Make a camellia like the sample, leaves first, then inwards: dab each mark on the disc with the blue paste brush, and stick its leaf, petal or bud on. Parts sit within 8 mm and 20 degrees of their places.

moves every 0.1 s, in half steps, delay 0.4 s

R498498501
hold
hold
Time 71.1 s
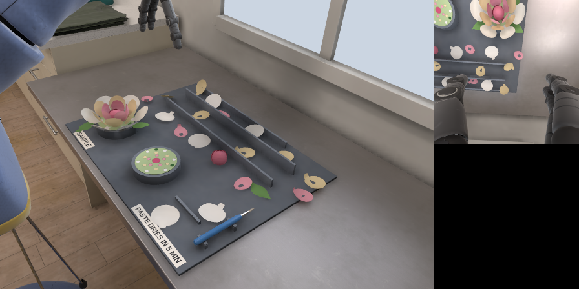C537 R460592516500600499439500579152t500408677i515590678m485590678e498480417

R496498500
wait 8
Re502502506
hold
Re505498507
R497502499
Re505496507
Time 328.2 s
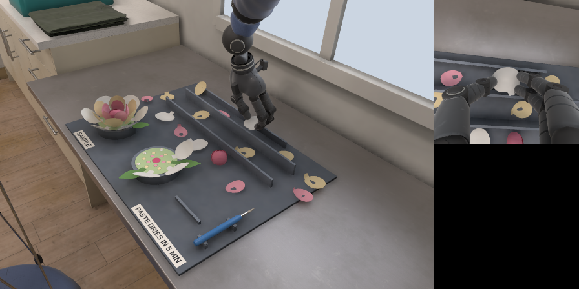C537 R531638472525596514565495424037t500469676i515529678m485528677e522500365

hold
R486488477499494503500
R475482450495490504500
R466486421493486505500
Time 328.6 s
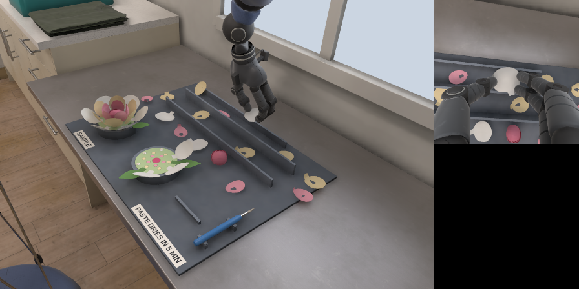C537 R531632472525596514565495424037t500469676i515529678m485528677e522498364

R457496405491482506500
R453502396492480507500e488474427
R452506399492482507500
R453508400493482509500
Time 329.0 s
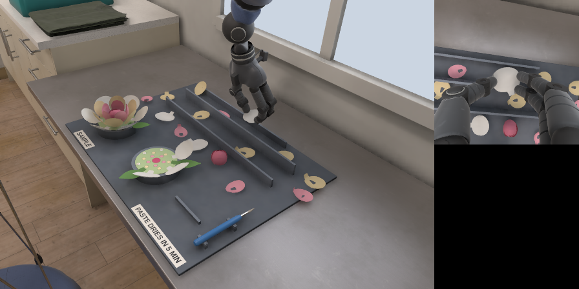C537 R529631467523596514567494426037t500469676i515529678m485528677e522496359

R452512399491480510500
R454512398493480509500
R454516398493480509500
R452516399493480509500
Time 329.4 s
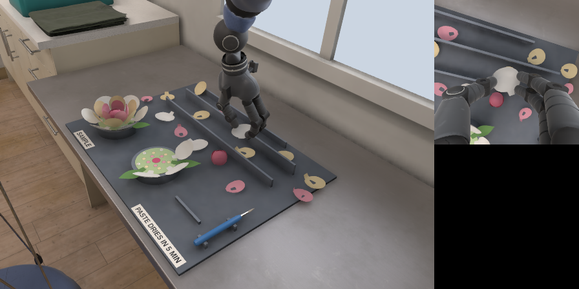C537 R520631446517598511577494436037t500469676i515529678m485528677e520491344

R453518400493482509500
R458518409494484507500
R465516426496486506500
R473516444496488506500
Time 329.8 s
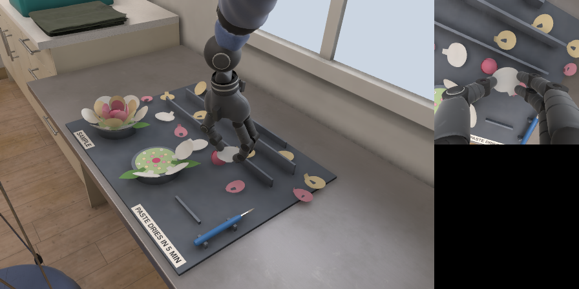C537 R510634424509599507586496448037t500469676i515529678m485528677e515486329

R482514460498492505500
R489508479
R494502491
hold
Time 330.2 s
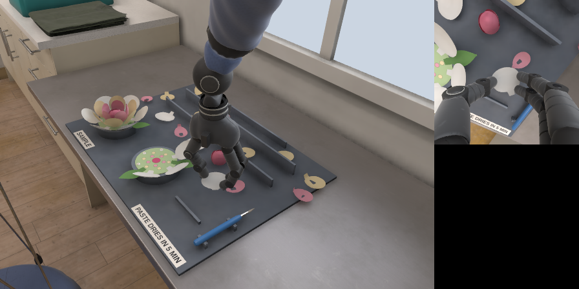C537 R502639405503600504591499460037t500469676i515529678m485528677e511482319

hold
hold
R492512501
R489528500
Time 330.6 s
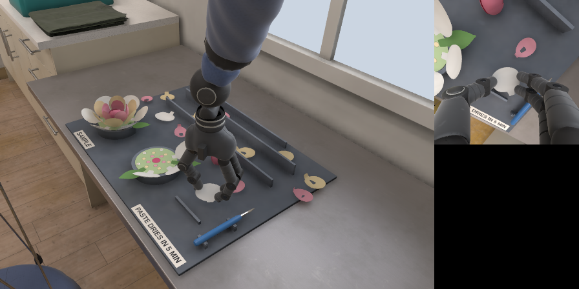C537 R499641399501600503593500463037t500469676i515529678m485528677e510481316

R491530499
R496520502
R497512499
R497508499
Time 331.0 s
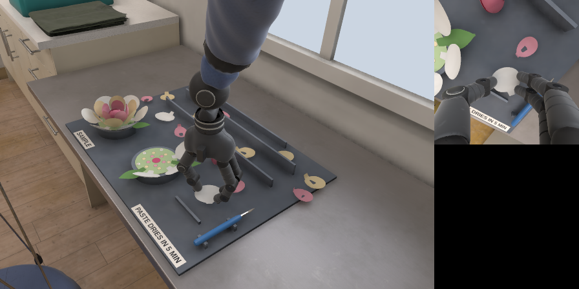C537 R499643399501600503593500463037t500469676i515529678m485528677e510482317

Rt500501499i500499499m500502500
Rt500496500i500503500m500505501
Rt500493501i500506500m500508501
Rt500493501i500507500m500508501
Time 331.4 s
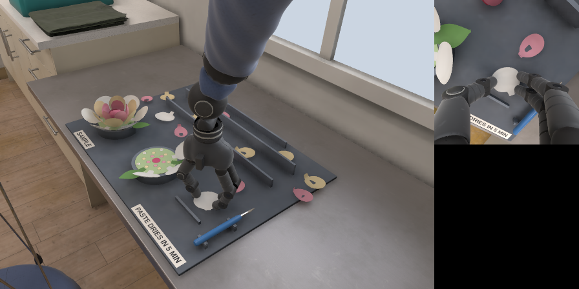C537 R498648399501600503593500463037t500469676i515529678m485528677e511485320

Ri500505500m500505500
Ri500502500m500502500
hold
Rt500497500i500503500m500503500
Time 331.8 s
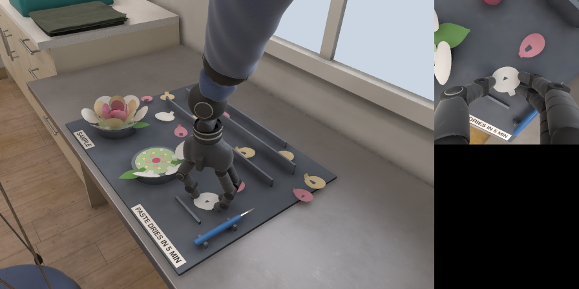C537 R498648400501600503593500463043t500466676i515532678m485532678e512485320

hold
Rm500502500
hold
hold
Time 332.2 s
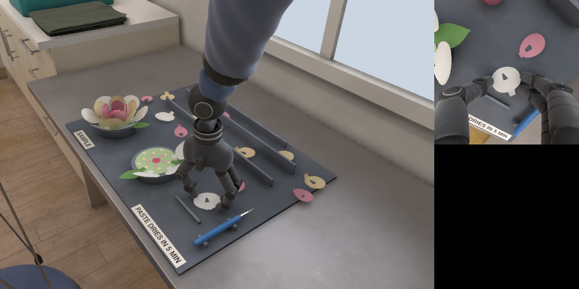C537 R498648400501600503593500463051t500462677i515536678m485536678e512485320

hold
R496496500t500497500i500503500m500503500
R494494500
R494486500
R494476502t500501500i500499500m500499500
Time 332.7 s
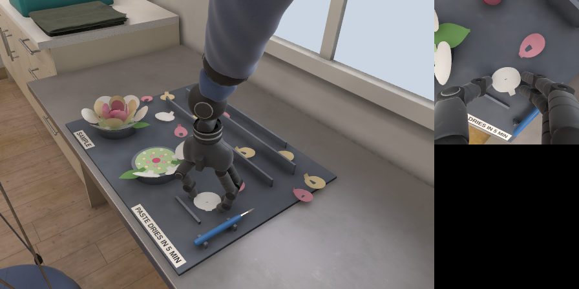C537 R498648400501600503593500463056t500460677i515539678m485538678e512485320

R496462502
R497456499499504498500t500501500i500499500m500499500
R497464499500524500500t500504500i500497500m500497500
R498480501501544502500t500501500i500499500m500499500
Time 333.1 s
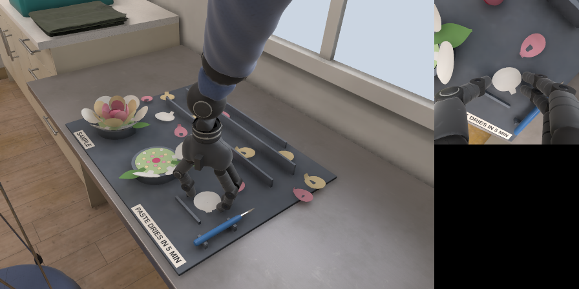C537 R498648400501600503593500463061t500457677i515541678m485541678e511485320

R498490501502562504500t500504500i500497500m500497500
R498494501502572504500t500500499i500499500m500499500
R498496501501576502500m500501500
R497496499501576502500t500499500i500501500m500501500
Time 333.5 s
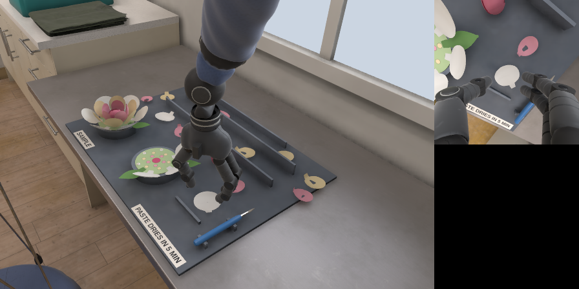C537 R497640400502600503590500456058t500459677i515540678m485539678e510481316

R496496500501576502500
R497496499501576502500
R498496501502576504500
R498496501502576504500
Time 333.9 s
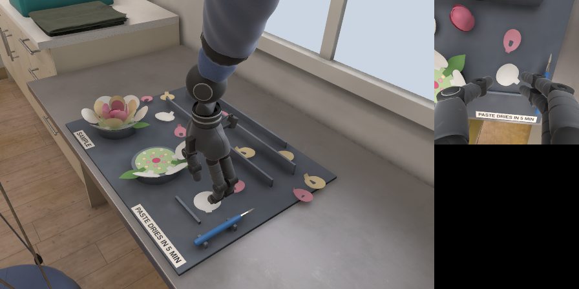C537 R498639400501600503558502418054t500461676i515538678m485538678e510481316

R497496499501576502500
R497498499501576502500
R498498501501576502500e504498505
R498498501501576502500
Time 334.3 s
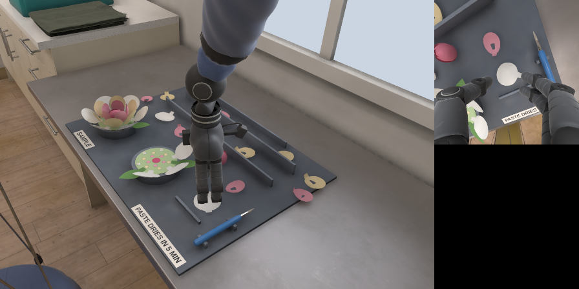C537 R497639400501600503513503401056t500460677i515539678m485538678e510481316

R499496503501580502500
R496498500500580504500
R496498500502576504500
R497498499501576502500
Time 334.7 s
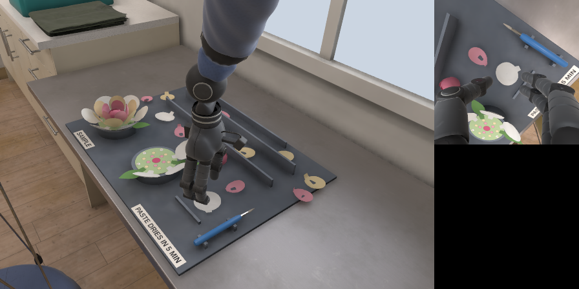C537 R497639400501600503458503409056t500460677i515539678m485538678e510481316

R497498499501576502500
R498498501501576502500
R498498501501576502500
R498498501501576502500
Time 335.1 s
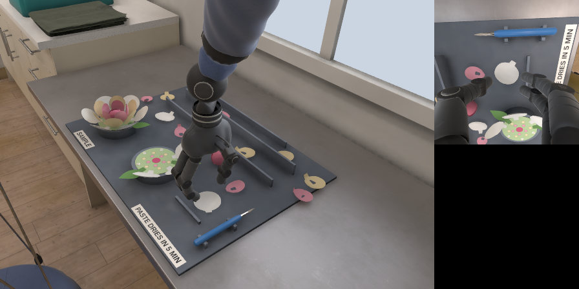C537 R497639400500600503412502452056t500460677i515539678m485538678e510481316

R498498501501576502500
R497498499501576502500
R497500499502576504500
R497500499502578504500
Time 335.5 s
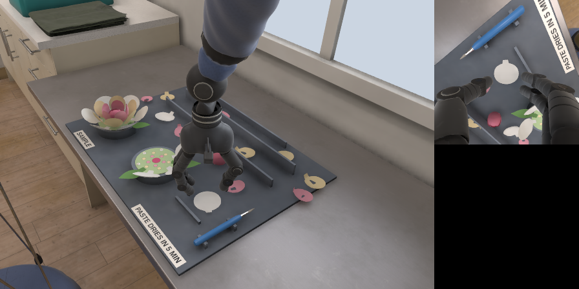C537 R498639400501600503400501507056t500460677i515539678m485538678e510481317

R498500501499578503500
R498500501499574503500
R498500501501568502500e503500507
R497500499501560502500
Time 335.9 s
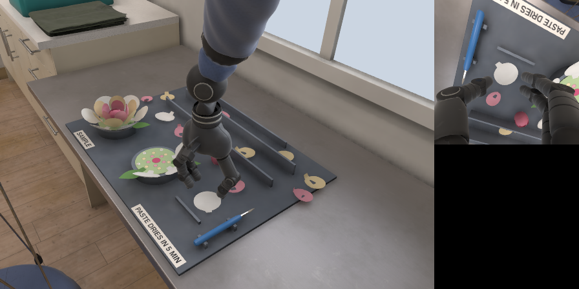C537 R498640400501600502415499553056t500460677i515539678m485538678e510482316

R498500501500550500500
R497500499500534500500
R496500500500518500500
hold
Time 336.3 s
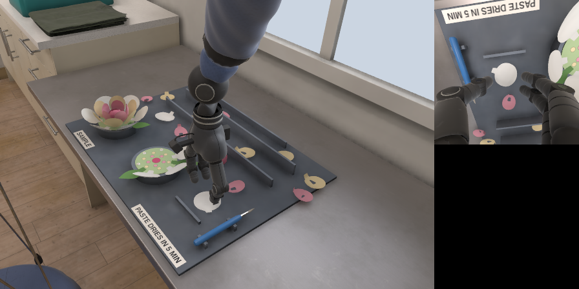C537 R498640400500600502460498592056t500460677i515539678m485538678e510482317

hold
R497498499500500500500
hold
hold
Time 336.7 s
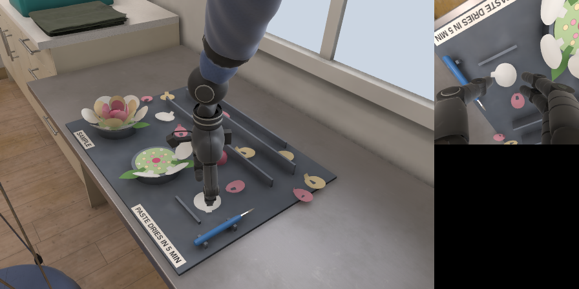C537 R498641400500600502486498599056t500460677i515539678m485538678e511482318

hold
R500504500
R502514499
R499524498
R497526499
R499520498
R498512496
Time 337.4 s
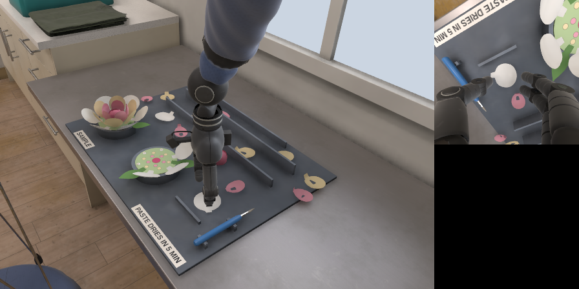C537 R498641400500600502487498599056t500460677i515539678m485538678e511483318

R497506499
R496504500
R497502497t500503500i500497500m500497500
R499498492
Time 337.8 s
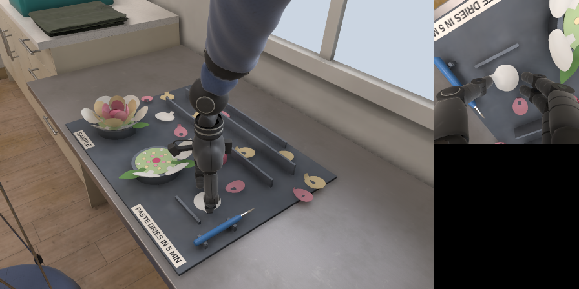C537 R498647400500600502487498599056t500460677i515539678m485538678e512485320

R500496489t500505500i500495500m500495500
R500498489t500505500i500495500m500495500
R498498490t500505500i500495500m500495500
R499496492t500505500i500495500m500495500
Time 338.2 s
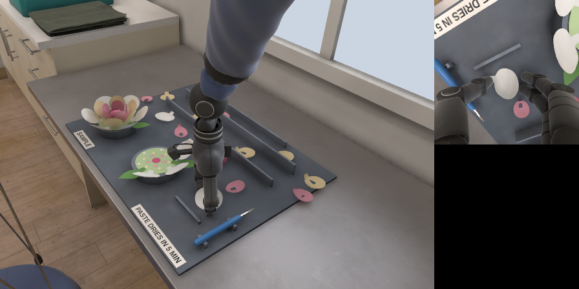C537 R498649400500600502487498599055t500461677i515538678m485538678e512486321

R500492494t500505500i500495500m500495500
R498486494t500505500i500495500m500495500
R498482494t500505500i500495500m500495500
R498480496t500505500i500495500m500495500
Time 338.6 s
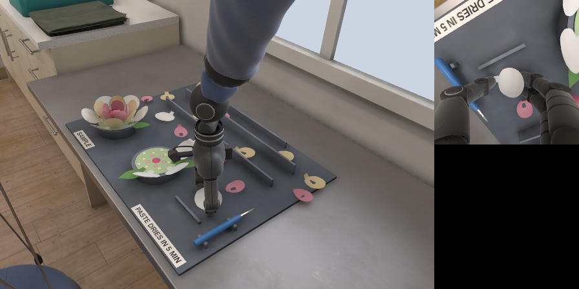C537 R498649398500600502487498599044t500466677i515533678m485533678e511485319

R497482497t500505500i500495500m500495500
R497482497t500505500i500495500m500495500
R498484496t500505500i500495500m500495500
R500484496t500505500i500495500m500495500
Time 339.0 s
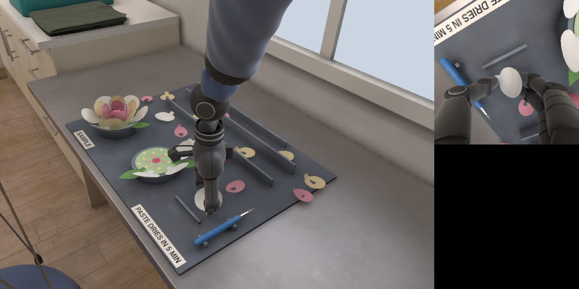C537 R499647396500600502487498599033t500472676i515528678m485527678e511483318

R498486494t500505500i500495500m500495500
R498486494t500505500i500495500m500495500
R498490494t500505500i500495500m500495500
R498492496t500505500i500495500m500495500
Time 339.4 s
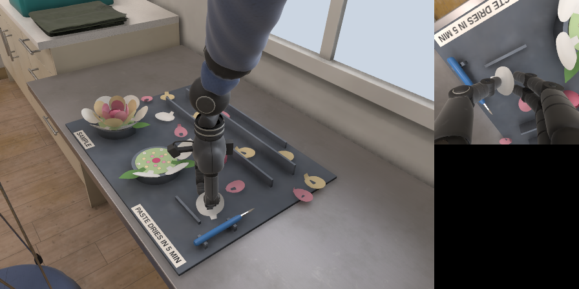C537 R499644396500600502487498599019t500479676i515521678m485521678e510481316

Rt500505500i500495500m500495500
R497496499t500505500i500495500m500495500
R497494499i500495500m500495500
R497492499t500501499i500499499m500499499
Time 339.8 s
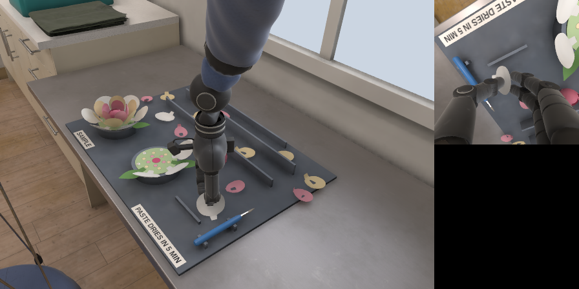C537 R499642395500600502487498599009t500484676i515516678m485516678e509480314

R497488499t500504498i500498498m500497498
R496484500i500498498
R497478499t500505498i500497499m500497499
R497472499
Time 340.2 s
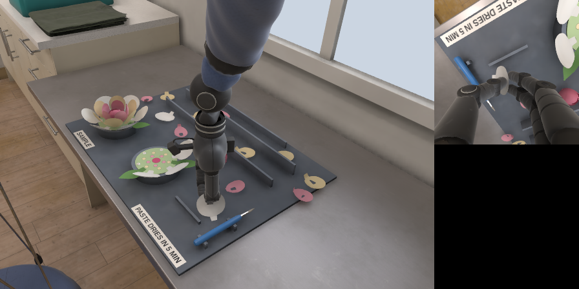C537 R499641394500600502487498599000t500490677i515511679m485510679e509479314

R497466499
R496464500
R498476501
hold
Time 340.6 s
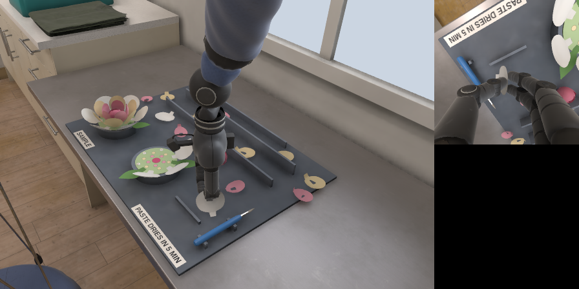C537 R499638394500600502487498599000t500490676i515510677m485510678e508478312

hold
hold
R489478515497502503500
R479460534491506506500
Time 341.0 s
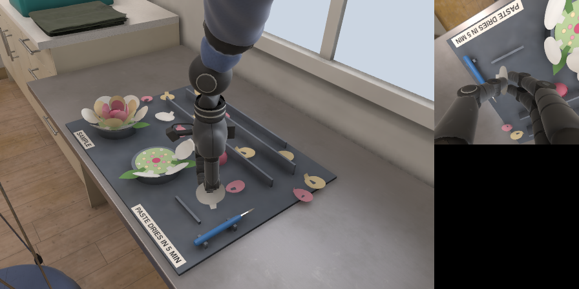C537 R499632394500600502487498599000t500491676i515510678m485510678e507475310

R467458563483510507500
R459466584478514509500e548556608
R453476597474516511500
R452480600472516511500
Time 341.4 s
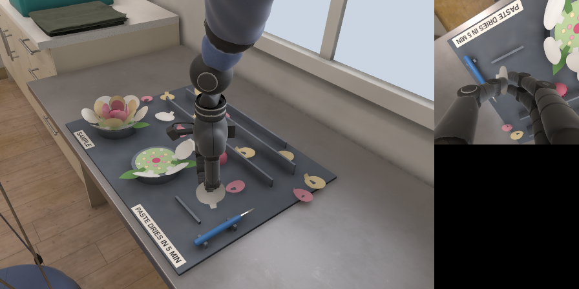C537 R498631395499600501487499599000t500491676i515510678m485510678e507476310

R451488598471514509500
R451494591473514509500
R451500587473514509500e522550653
R453504582474514506500e516528656
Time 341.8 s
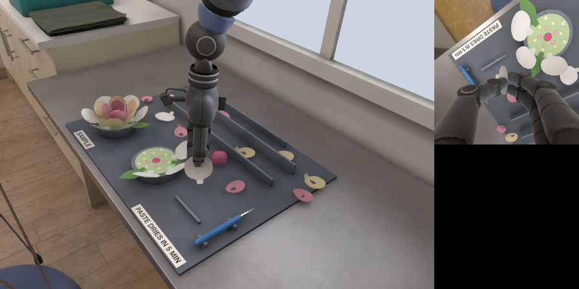C537 R492625407494599491495509599000t500491676i515510678m485510678e515485329

R457510580476512505500e510508662
R458516582476512505500e502500663
R459522579476510505500e491502663
R462530572478510505500e483500654
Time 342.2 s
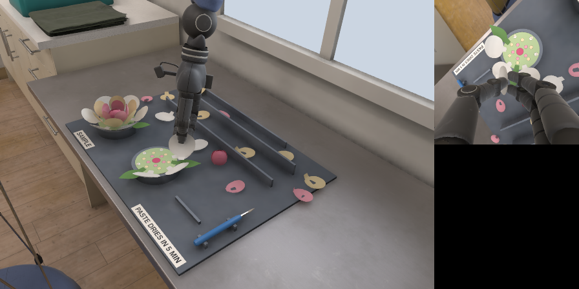C537 R482623427485595473504528596000t500491676i515510678m485510678e522497361

R469536556484508502500e479496634
R479536534489506500500e482492594
R489528515e487492559
R495516504500500500500e493492531
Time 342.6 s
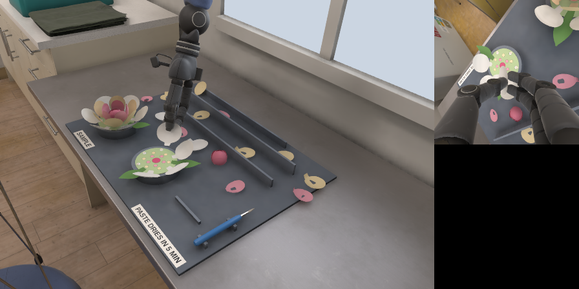C537 R473626444478588458511545589000t500491676i515510678m485510678e522498395

R496506502e497490519
hold
hold
R497496499
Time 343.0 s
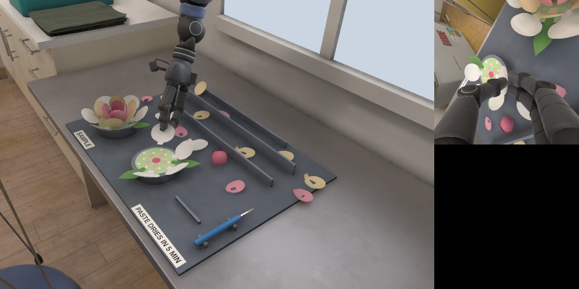C537 R468634454474582449515555582000t500491676i515510678m485510678e518497417

hold
hold
hold
hold
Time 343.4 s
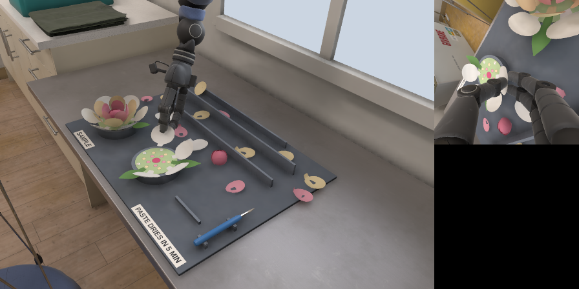C537 R468635454475582449515555582000t500491676i515510678m485510678e518495420

hold
R499498498
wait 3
R498502501502500499500e499498507
R500508500504500498500t500503498i500498499m500498499e499490509
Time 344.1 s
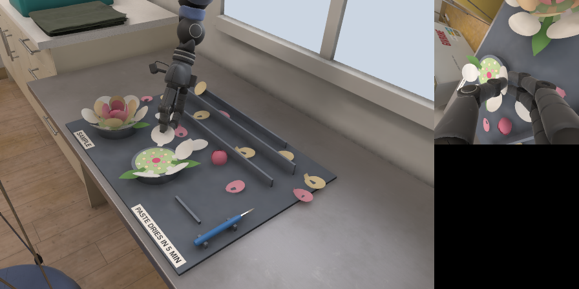C537 R468635454475582450515555582000t500491676i515510678m485510678e518495419

R500510500t500502499e498492512
R499508498e497494514
R497504499i500499500m500499500
R497502499
hold
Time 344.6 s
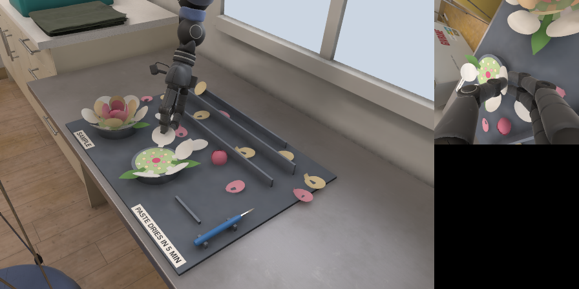C537 R468636454475583450515554583000t500491676i515510678m485510678e518494420

Ri500499500
hold
Rt500502500
hold
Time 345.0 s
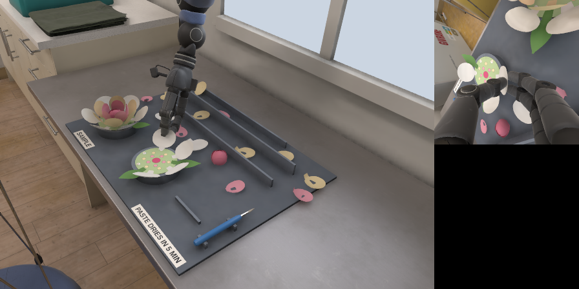C537 R468638454475583451515554583000t500490676i515510678m485510678e517493421

hold
hold
Rt500501499
Ri500499500m500499500
